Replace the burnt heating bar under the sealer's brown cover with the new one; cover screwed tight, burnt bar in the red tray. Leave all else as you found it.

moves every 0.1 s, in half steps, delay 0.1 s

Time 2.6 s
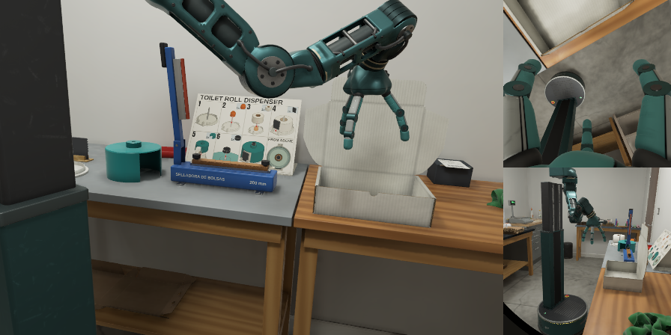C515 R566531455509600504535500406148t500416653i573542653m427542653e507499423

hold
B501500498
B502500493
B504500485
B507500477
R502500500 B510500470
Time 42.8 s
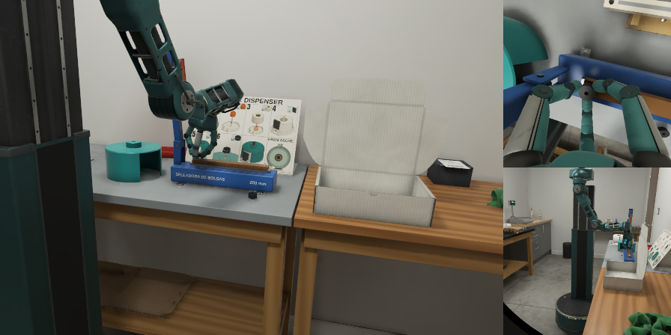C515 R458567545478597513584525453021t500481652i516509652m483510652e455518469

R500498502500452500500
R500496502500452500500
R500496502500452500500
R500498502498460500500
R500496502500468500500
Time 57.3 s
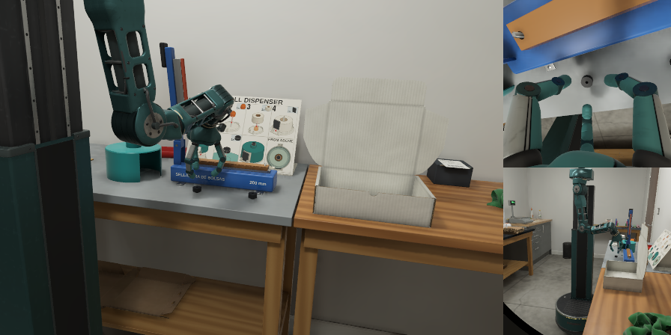C515 R466573518491599510546513412060t500463652i534519652m466519652e443528442

R516464506488562495500
R517464508488562495500
R526464520489562497500
R540470535489556497500
R558482559491540498500
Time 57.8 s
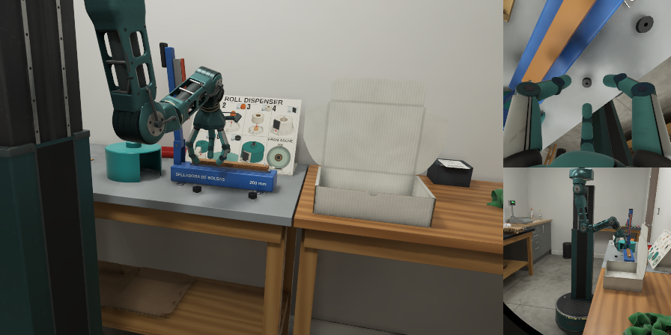C515 R472563521498600503493502400058t500463652i532519653m467519653e443528445

R567498576496520499500
R559520570
R541538549
R520542522501500498500
R505536505
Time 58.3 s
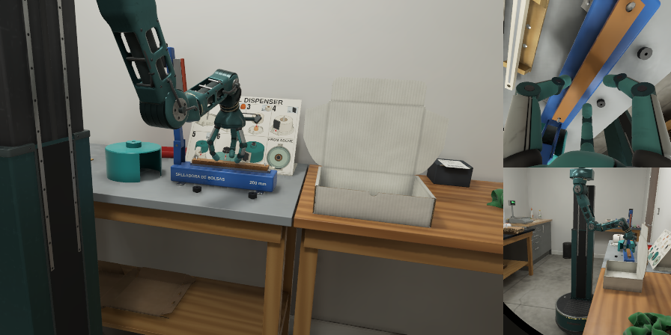C515 R485567537499600499479499402058t500463652i532519653m468519653e452522462

R500522498
hold
hold
hold
Rt500503500i497498500m503499500
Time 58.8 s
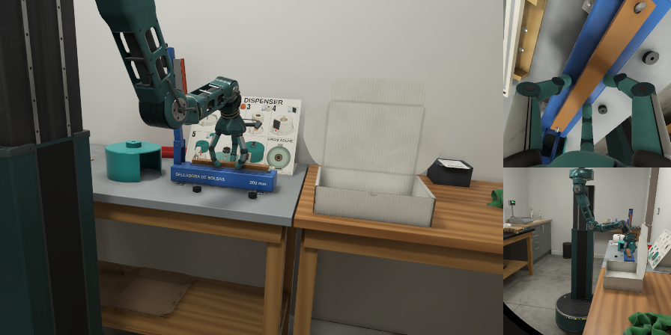C515 R486571537500600500479500402058t500463652i532519653m468519653e452522462

Rt500508500i492496500m507496500
Rt500506500i495497500m505497500
Rt500504499i494497498m506497498
Rt500502500i498499500m502499500
Rt500504500i496498500m504498500
hold
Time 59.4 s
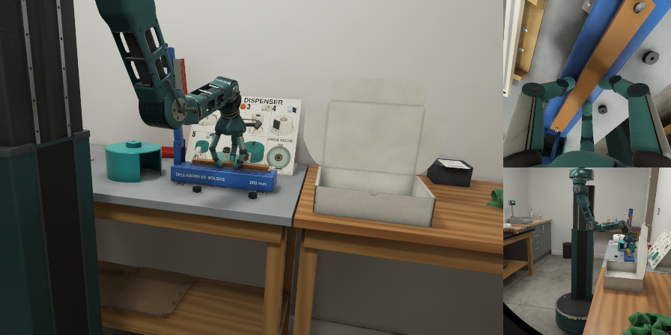C515 R486571537500600500479500402042t500470652i525515652m474515652e452522462

Rt500501500i499500500m501500500
Rt500504498i496498498m504498498
Ri495497498m504497498
Rt500506498i495497498m505497498
hold
R500498500t500505499m503498499
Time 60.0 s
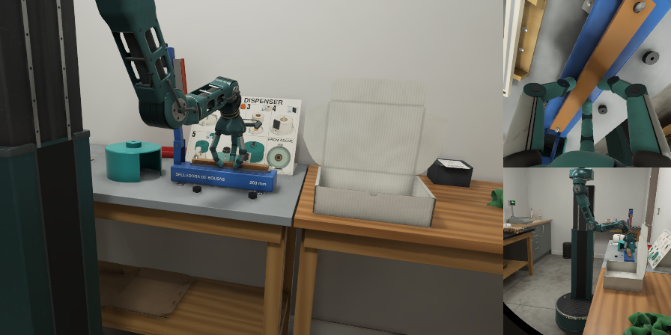C515 R486571537500600500479500402038t500471652i523513652m477513651e452522462

R500492500
R500482500
R500470500
R500462500
R500462500
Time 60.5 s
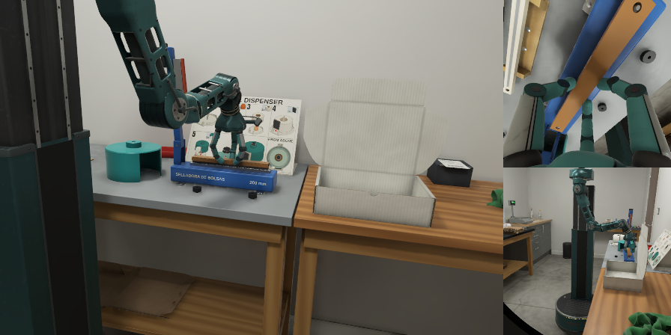C515 R485568537500600500479500402038t500471653i523513652m477513651e452522462

R500466500
R500478500i497497499m502497499
Ri498497499m502497499
Ri498497499m502497499
Ri498497499m502497499
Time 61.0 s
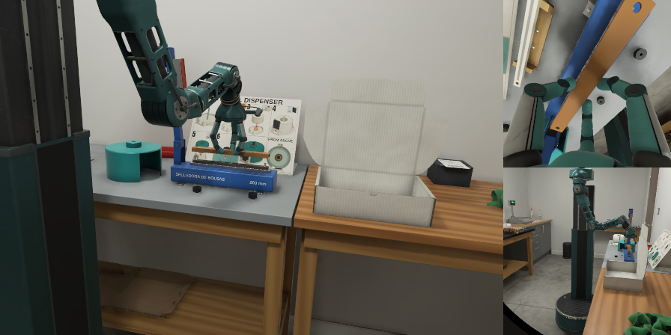C515 R485561537500600500479500402038t500471653i522513652m477513651e452521463

R500500498i498497499m502497499
R498500484t500506498i498497499m502497499
R493500465i498497499m502497499
R485500432i498497499m502497499
R477500403i498497499m502497499
R475500385i498496499m501497499
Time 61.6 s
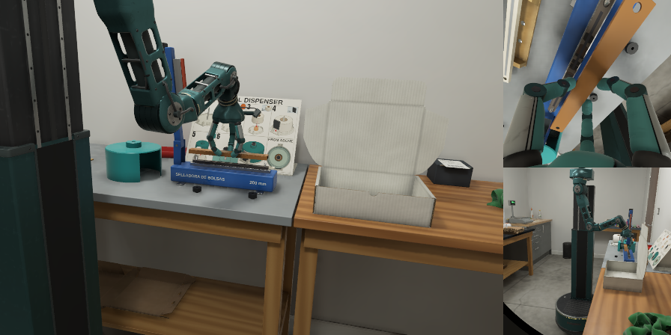C515 R483561527500600500479500402038t500471652i523513652m477513651e450524457

R474504381i498496499m501497499
R476526390i499496499m501496499
R481552410i499496499m501496499
R488576445i499496499m501496499
R494590475i499496500m501496500
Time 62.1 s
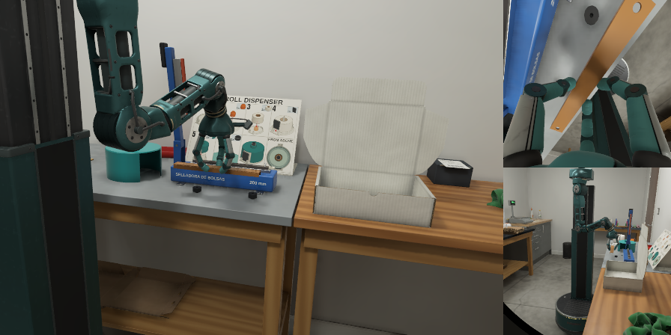C515 R478568500500600500479500402038t500471652i523513652m477513651e438529434

R499586494i499496499m501496500
R502570500i498496499m501496500
R500546500i498496499m501496499
R500528498i499496499m501496499
R500512500i499496499m501496499
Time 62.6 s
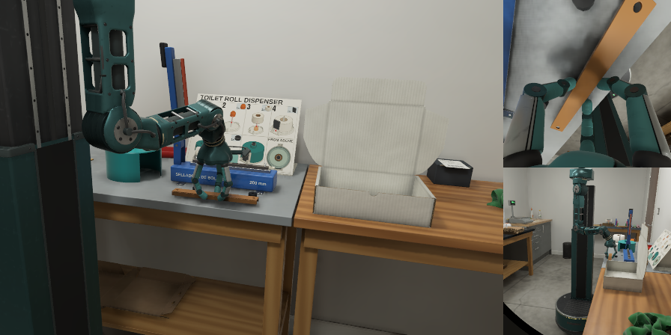C515 R477586499500600500479500402038t500471652i523513652m477513652e434529429

R500504500i499496499m501496499
Ri499496499m501496499
Ri499496499m501496499
Rt500504498i499497499m501497499
R500498500t500501500i500499500m500499500
Rt500499500i501500500m499500500
R500498500t500499500i501501500m499501500
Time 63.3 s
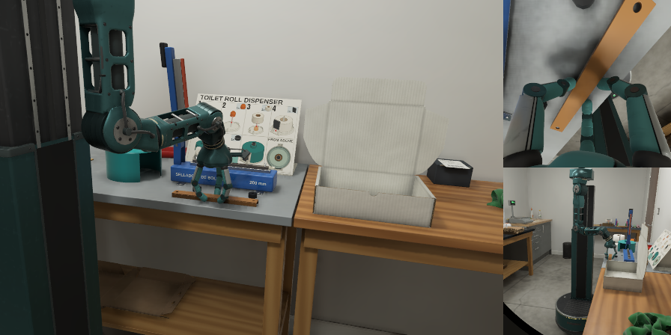C515 R477587499500600500479500402038t500471652i523513652m477513652e434529429

Rt500499500i502501500m498501500
Rt500498500i503501500m497501500
Rt500495500i506503500m494503500
Rt500494500i507504500m493504500
hold
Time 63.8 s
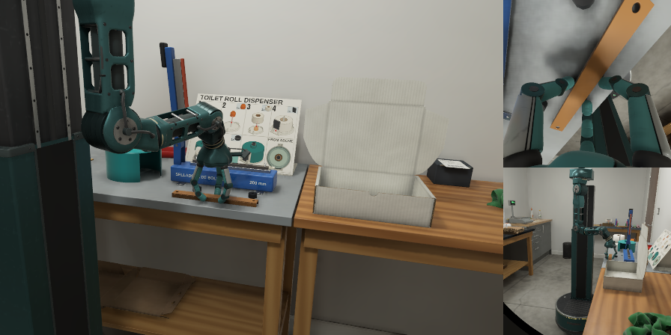C515 R477586499500600500479500402046t500467653i526515652m473515652e434529429

hold
R500486500t500504500i498499501m502499501
R501468504t500506500i496498501m504498501
R504444517t500506500i496498500m504498500
R507428537t500502500i498499500
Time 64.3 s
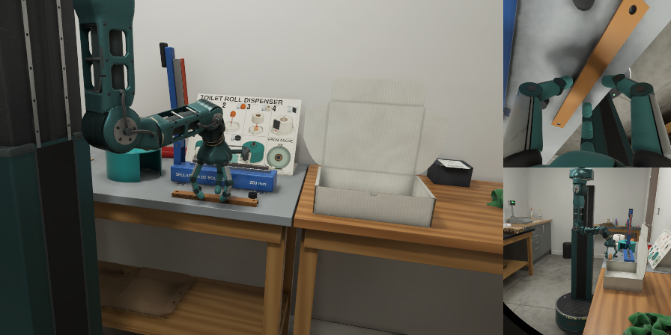C515 R477583499500600500479500402052t500467653i530517653m470517653e434529429

R514420563t500510497i488493496m512493496
R519424582t500502500i498499500m502499500
R522438595t500507498i492495497m508495497
R522456602t500496501i503502501m497502501
R520480604i503502501m497502501
